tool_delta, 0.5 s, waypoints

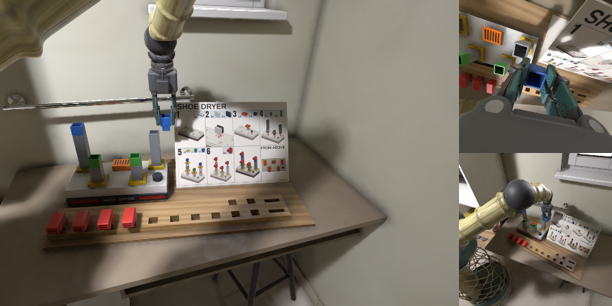R -180 363 819, 0 100 1, 98 0 18, 31. Camera 633, 3 51 86, 100 -6 0

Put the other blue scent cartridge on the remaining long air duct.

R523458509501501501494
